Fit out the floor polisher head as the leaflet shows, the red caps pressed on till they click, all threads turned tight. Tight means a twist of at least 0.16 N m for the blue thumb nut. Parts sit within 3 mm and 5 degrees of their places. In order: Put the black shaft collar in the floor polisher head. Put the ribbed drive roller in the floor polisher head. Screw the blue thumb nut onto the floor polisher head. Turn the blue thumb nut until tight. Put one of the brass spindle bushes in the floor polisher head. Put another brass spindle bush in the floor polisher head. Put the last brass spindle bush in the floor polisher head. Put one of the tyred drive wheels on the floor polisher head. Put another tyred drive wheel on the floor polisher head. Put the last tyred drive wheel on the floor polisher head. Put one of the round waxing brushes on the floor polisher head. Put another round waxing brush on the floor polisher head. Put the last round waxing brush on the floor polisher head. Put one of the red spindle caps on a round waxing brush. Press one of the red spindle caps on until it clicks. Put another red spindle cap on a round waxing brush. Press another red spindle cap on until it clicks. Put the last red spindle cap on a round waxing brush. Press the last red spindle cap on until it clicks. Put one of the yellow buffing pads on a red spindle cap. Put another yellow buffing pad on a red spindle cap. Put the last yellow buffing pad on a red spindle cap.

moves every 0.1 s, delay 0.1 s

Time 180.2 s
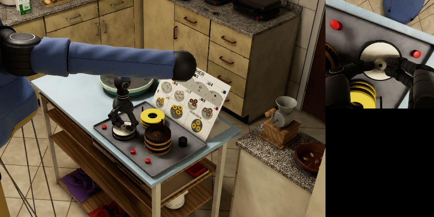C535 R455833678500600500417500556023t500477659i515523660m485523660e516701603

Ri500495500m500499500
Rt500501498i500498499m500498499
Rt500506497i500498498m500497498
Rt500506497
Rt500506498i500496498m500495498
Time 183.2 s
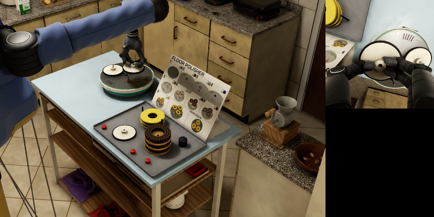C535 R462797772500600499417500556019t500479658i515519660m485521661e489674675

R503492549e465506540
R502498547e463508539
R501506542
R501513531
R500518520
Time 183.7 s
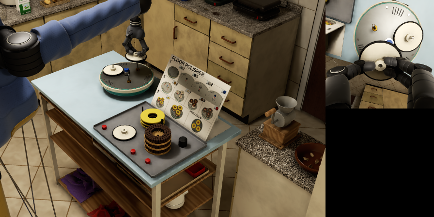C535 R463796799499600499417500556019t500479658i515519660m485521661e470676695

R500518509
R499515502
R499510499
R498505499
R498502500501500500500
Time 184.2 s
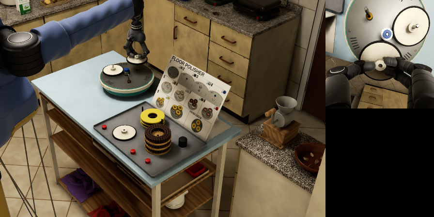C535 R464805805500600499417500556019t500479658i515519660m485521661e463683701

hold
Rt500507497i500493496m500491495
hold
hold
hold
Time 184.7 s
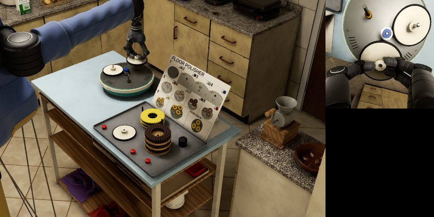C535 R464806805500600500417500556019t500478659i515519660m485521660e463684701

hold
R498498498
hold
R499498498
hold
